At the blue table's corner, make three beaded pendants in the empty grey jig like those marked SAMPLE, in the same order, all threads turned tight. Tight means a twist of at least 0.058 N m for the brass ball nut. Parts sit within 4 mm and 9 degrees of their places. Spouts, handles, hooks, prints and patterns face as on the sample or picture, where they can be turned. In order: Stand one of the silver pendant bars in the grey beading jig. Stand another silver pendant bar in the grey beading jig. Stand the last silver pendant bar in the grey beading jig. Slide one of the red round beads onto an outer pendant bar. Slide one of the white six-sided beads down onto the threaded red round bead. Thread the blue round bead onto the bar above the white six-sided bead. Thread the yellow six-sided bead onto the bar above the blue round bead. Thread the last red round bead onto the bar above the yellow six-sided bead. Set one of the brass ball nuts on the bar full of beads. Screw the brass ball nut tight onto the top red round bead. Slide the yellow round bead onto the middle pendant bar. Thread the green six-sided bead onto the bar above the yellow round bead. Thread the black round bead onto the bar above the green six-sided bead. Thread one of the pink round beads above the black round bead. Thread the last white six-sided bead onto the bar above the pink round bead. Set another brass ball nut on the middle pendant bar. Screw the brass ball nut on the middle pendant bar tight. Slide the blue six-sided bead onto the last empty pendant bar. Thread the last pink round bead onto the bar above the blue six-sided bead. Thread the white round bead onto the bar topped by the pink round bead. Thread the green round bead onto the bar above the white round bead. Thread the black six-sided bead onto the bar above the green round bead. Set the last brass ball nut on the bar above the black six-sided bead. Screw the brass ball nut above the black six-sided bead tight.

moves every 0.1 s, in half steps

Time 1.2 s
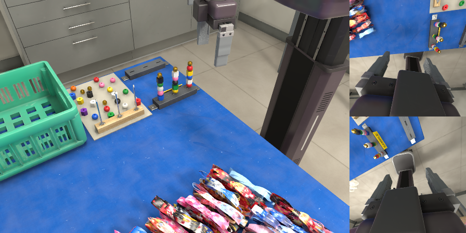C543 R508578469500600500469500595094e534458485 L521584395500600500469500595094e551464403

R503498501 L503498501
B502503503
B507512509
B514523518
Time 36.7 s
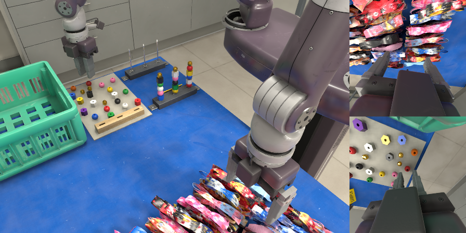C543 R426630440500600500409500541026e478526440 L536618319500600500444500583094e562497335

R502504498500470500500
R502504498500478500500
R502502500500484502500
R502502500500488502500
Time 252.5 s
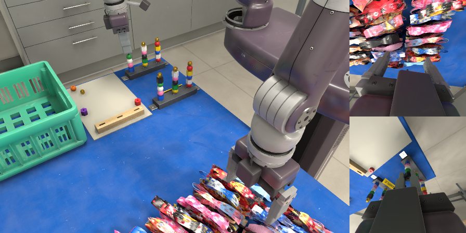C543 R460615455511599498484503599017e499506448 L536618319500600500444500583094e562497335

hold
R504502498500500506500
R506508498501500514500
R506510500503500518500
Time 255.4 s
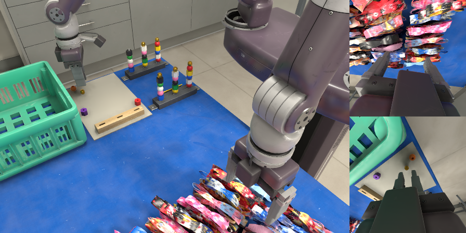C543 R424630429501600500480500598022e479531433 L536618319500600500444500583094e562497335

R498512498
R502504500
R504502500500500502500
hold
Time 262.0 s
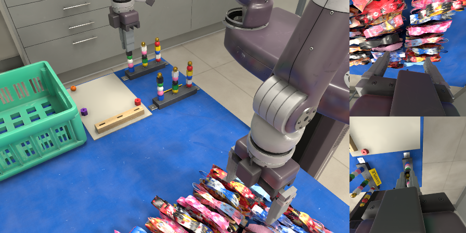C543 R461613454499600500445499583013e504502447 L536618319500600500444500583094e562497335

R504498500498600500500
R502498500498600500500
R502498500500600500500
R502498500500600500500
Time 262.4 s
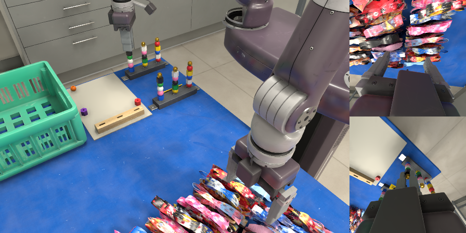C543 R461613455499600500518500598013e504502447 L536618320500600500444500583094e562497335

R502498500498602500500
R504498500498602500500
R504498500500600500500
R502498500500600500500
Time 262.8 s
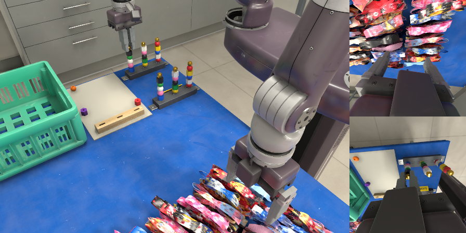C543 R461613455499600500582501558013e504502447 L536618319500600500444500583094e562497335

R502498500500600500500
R502498500500600500500
R502498500500600500500
R502498500500600500500
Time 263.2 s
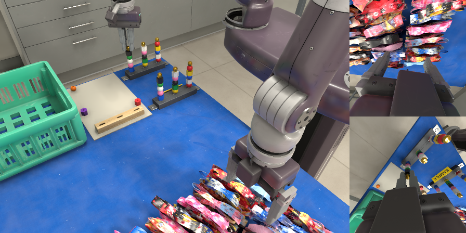C543 R461614455499600500599501485013e504502447 L536618319500600500444500583094e562497335

R504498500500600500500
R504498500500602500500
R502498500500602500500
R502498498500600500500
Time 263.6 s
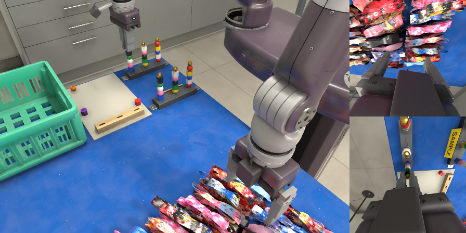C543 R461614455499600500560500420013e504502447 L536618319500600500444500583094e562497335

R502498498500592500500
R502498500500558500500
R502498500500520500500
hold
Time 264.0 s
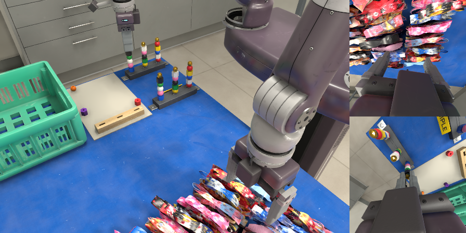C543 R461614454499600500519500402013e504502447 L536618319500600500444500583094e562497335

hold
R504498500500502500510
R502498500500502500506
R502498500500492502500
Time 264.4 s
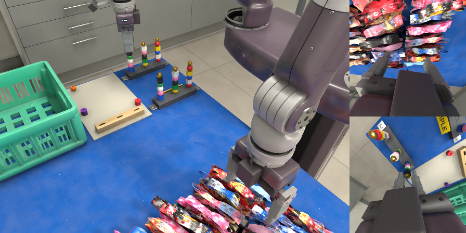C543 R461614454500600500518500402019e504502447 L536618319500600500444500583094e562497335

R502498500500452502500
R504498500500412500500
R504498500500396500500
R502498500500392500500
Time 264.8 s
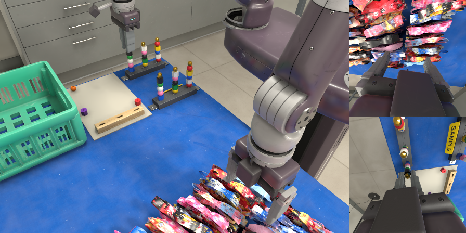C543 R461614454499600500568501426019e504502447 L536618319500600500444500583094e562497335

R502498500500392500500
R502498500500392500500
R502498500500390500500
R502498500500390500500
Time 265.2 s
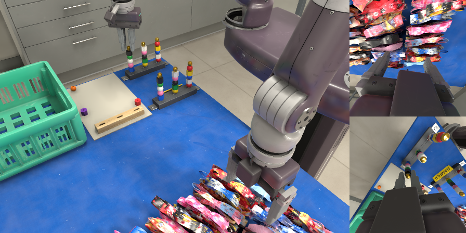C543 R461614454499600500600501500019e504502447 L536618319500600500444500583094e562497335

R502498500500392500500
R502498500500392500500
R502498500500390500500
R504498500500392500500
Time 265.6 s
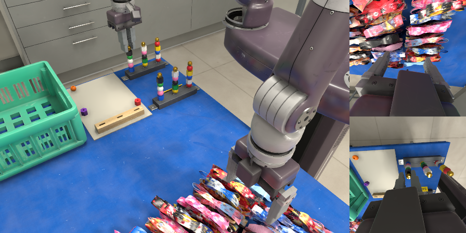C543 R461614454499600500567501574019e503502447 L536618319500600500444500583094e562497335

R504498500500392500500
R502498500500392502500
R502498500500392500500
R502498500500392500500
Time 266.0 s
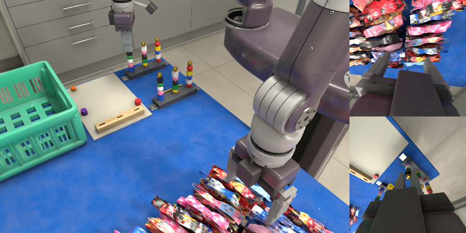C543 R461614454499600500490500600019e503502447 L536618319500600500444500583094e562497335

R502498500500390500500
R502498502500390500500
R502498500500392502500
R504498500500392502500
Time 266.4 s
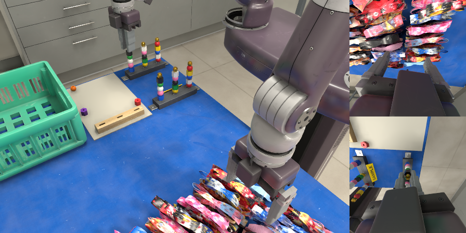C543 R461614454499600499420500559019e503502447 L536618319500600500444500583094e562497335

R504498500502392500500e506504498 Le498500500
R502498500502392500500
R502496500500390500500
R502496500500392500500
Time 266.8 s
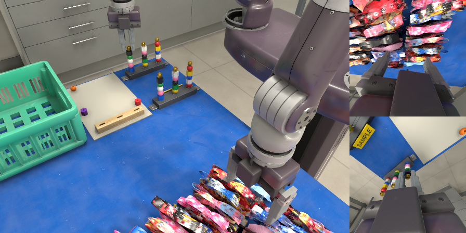C543 R461613454500600500402500480019e504502447 L536618319500600500444500583094e562497335

R502498500500392502500
R502500500500398502500
R502498500500430500500
R502498500500464500500
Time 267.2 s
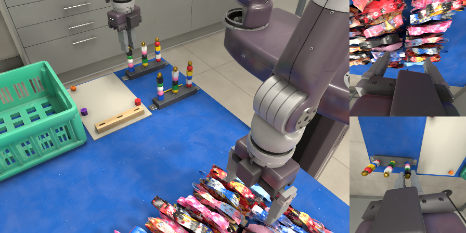C543 R461614454499600500439500421019e504502447 L536618319500600500444500583094e562497335

R502498500500486500500
hold
hold
R504498500500502500491
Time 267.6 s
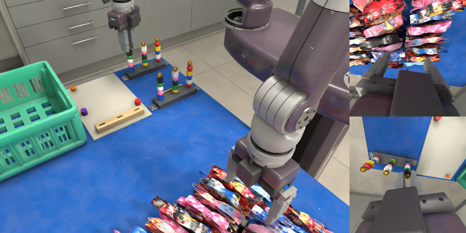C543 R461614454499600500444500417019e504502447 L536618319500600500444500583094e562497335

hold
R502498500
hold
hold
R502498500500512500500
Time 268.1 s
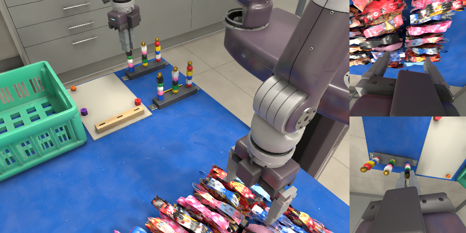C543 R461614454500600500442500418013e504502447 L536618319500600500444500583094e562497335

R502498500500532500500
R502498500500564502500
R502498500500592502500
R502498500500604500500
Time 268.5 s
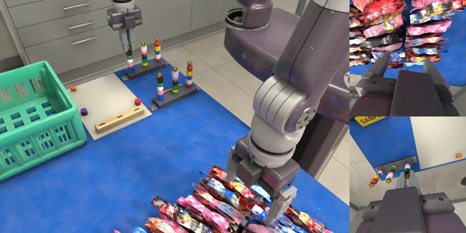C543 R461614454499600500408499461013e504502447 L536618319500600500444500583094e562497335

R502498500498608500500
R502498500498608500500
R504498500500608500500
R504498500500608500500
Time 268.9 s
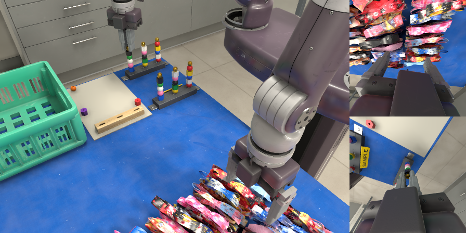C543 R461614454499600500409499541013e504502447 L536618319500600500444500583094e562497335

R502498500500608500500
R502498500500608500500
R502498500500608500500
R504498500498608500500
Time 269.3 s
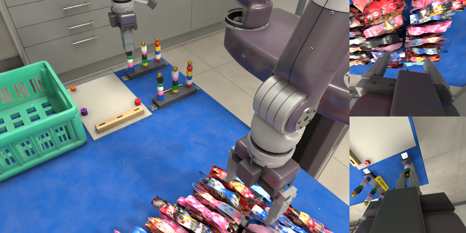C543 R461614455499600500469499595013e504502447 L536618319500600500444500583094e562497335

R504498500498606500500
R502498500498606500500
R502498500500608500500
R502498500500608500500
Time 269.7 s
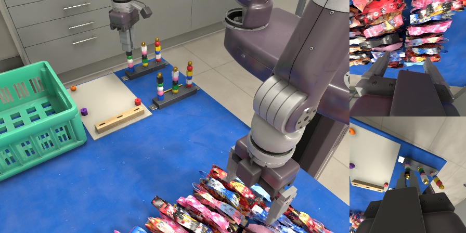C543 R461614455499600500549500587013e504502447 L536618319500600500444500583094e562497335

R502498498500608500500
R502498500498608500500
R502498500498608500500
R502498500500608500500
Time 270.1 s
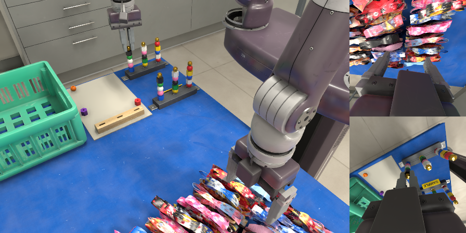C543 R461614454500600500597500523013e503502447 L536618319500600500444500583094e562497335

R502498500500608500500
R504498500500608502500
R504498500500608500500
R502498500500608500500
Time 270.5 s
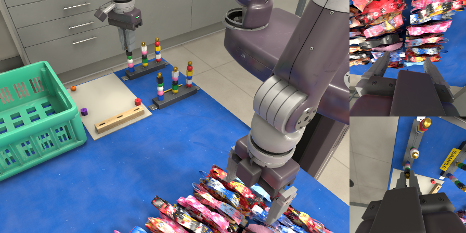C543 R461614454499600500583500444013e504502447 L536618319500600500444500583094e562497335

R502498500500608500500
R502498500500608500500
R502498500500600500500
R502498500500562500500
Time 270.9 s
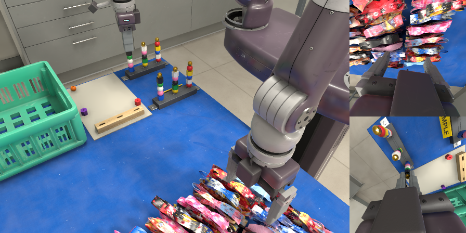C543 R461614455499600500522500402013e503502447 L536618319500600500444500583094e562497335

hold
hold
R502498500500500500500
hold
hold
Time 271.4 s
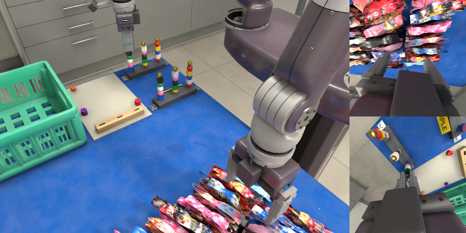C543 R461614455500600500518500402013e503502447 L536618319500600500444500583094e562497335

R502498500500500502507
hold
R504498500500492500500
R504498500500454500500
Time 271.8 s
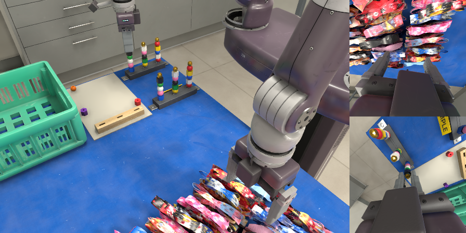C543 R461614455499600500525500403020e504502447 L536618319500600500444500583094e562497335

R502498500500412500500
R502498500500394500500
R502498500500392500500
R502498500500392500500
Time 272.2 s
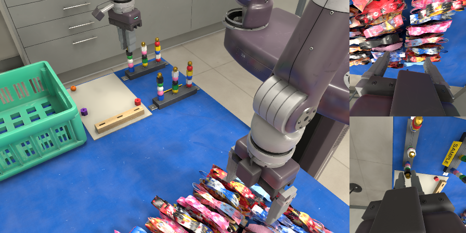C543 R461614455499600500587500450020e503502447 L536618319500600500444500583094e562497335

R502498500500392502500
R502498500500392502500
R504498500500390500500
R504498500500390500500
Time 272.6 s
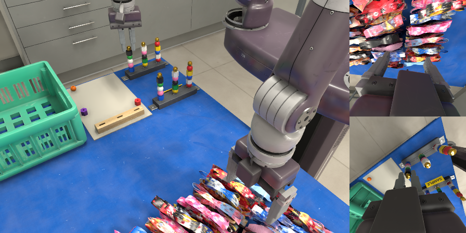C543 R461614454499600500595501531020e503502447 L536618319500600500444500583094e562497335

R502498500500392500500
R502496500500392500500
R502498500500392500500
R502498500502392500500e506506498 Le498500500
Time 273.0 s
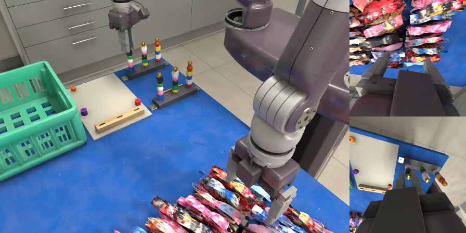C543 R461614454499600500541501591020e503502447 L536618319500600500444500583094e562497335

R502498500502392500500
R502498500500392500500
R502498500500392500500
R504498500500390500500
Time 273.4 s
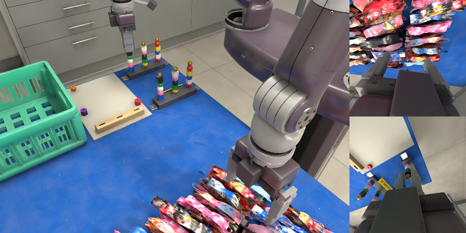C543 R461614454499600500460500592020e504502447 L536618319500600500444500583094e562497335

R504498500500390500500
R502498500500392500500
R502498500500392500500
R502498500500392502500
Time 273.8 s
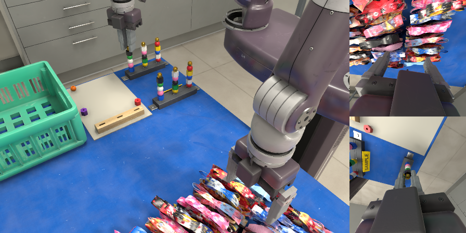C543 R461614454499600500405499532020e504502447 L536618319500600500444500583094e562497335

R502498500500392502500
R502498500500392500500
R504498500500392500500
R502498500500392500500
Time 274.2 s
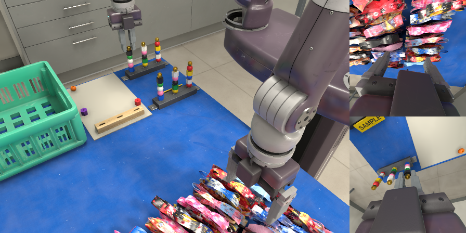C543 R461614454499600500413499451020e504502447 L536618319500600500444500583094e562497335

R502498500500398502500
R502498500500428502500
R504498500500464500500
R502498500500488500500
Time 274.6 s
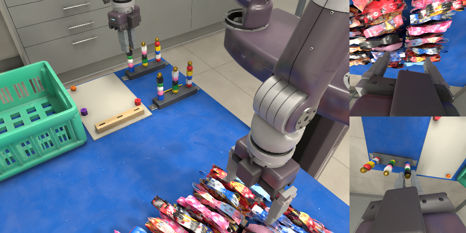C543 R461614454499600500443499418020e504502447 L536618319500600500444500583094e562497335

R502498500
R502498500500500500500
R502498500500500500490
hold
hold
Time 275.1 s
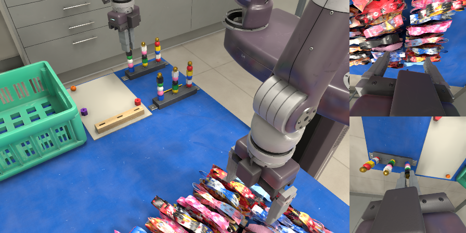C543 R461614454499600500443499418013e504502447 L536618319500600500444500583094e562497335

hold
R504498500500508500500
R504498500500520500500
R502498500500546500500
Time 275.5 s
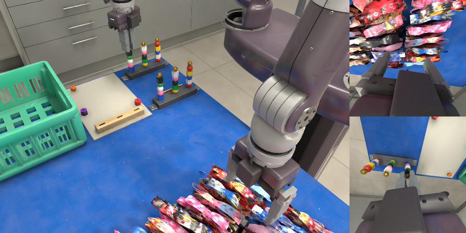C543 R461614454499600500438499422013e504502447 L536618319500600500444500583094e562497335

R502498500500580500500
R502498500500600500500
R502498500500606500500
R502498500500608500500
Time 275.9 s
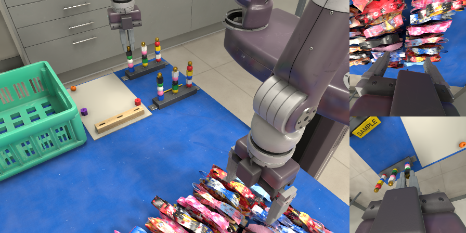C543 R461614454499600500402499480013e504502447 L536618319500600500444500583094e562497335

R504498500500608500500
R504498500500608500500
R502498500500608500500
R502498500500608500500
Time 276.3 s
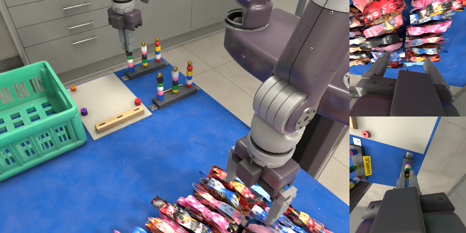C543 R461614454499600500419499559013e504502447 L536618319500600500444500583094e562497335

R502498500500608500500
R502498500500608500500
R502498500498608500500
R502498500498608500500
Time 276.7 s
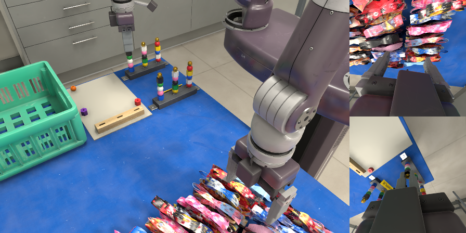C543 R461614455499600500489500599013e504502447 L536618319500600500444500583094e562497335

R502498500500608500500
R502498498500608500500
R504498498498608500500
R504498500498608500500
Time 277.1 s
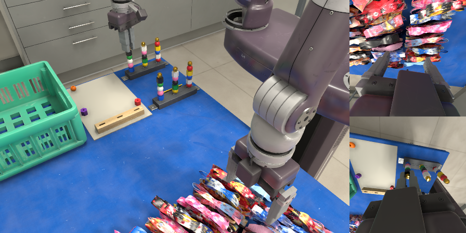C543 R461614454499600500566500575013e504502447 L536618319500600500444500583094e562497335

R502498500500608500500
R502498500500608500500
R502498500500606500500
R502498500500606500500
